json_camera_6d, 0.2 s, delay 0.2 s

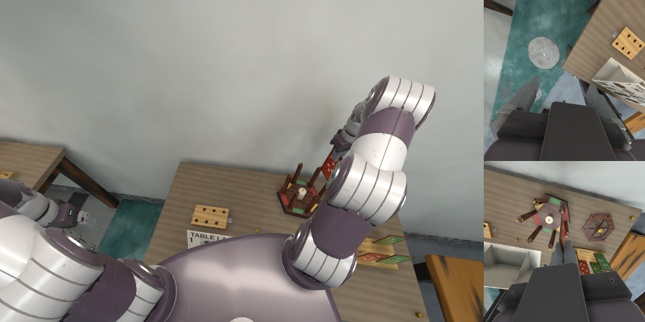R 371 -16 805, 0 56 83, 97 -21 15, 6. L -480 202 604, 1 57 82, 98 -17 11, 94. Base. Camera 1019, 0 -56 -83
{"right": {"position": [0.371, -0.016, 0.805], "rotation": [-0.259, -0.801, 0.539, 0.966, -0.214, 0.147], "gripper": 0.006}, "left": {"position": [-0.480, 0.202, 0.604], "rotation": [-0.205, -0.804, 0.558, 0.979, -0.173, 0.111], "gripper": 0.094}, "base": [0.000, 0.000, 0.000]}

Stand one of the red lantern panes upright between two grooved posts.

{"right": {"position": [0.372, -0.007, 0.820], "rotation": [-0.259, -0.802, 0.538, 0.966, -0.215, 0.145], "gripper": 0.000}, "left": {"position": [-0.480, 0.202, 0.604], "rotation": [-0.205, -0.805, 0.557, 0.979, -0.173, 0.111], "gripper": 0.094}, "base": [0.000, 0.000, 0.000]}
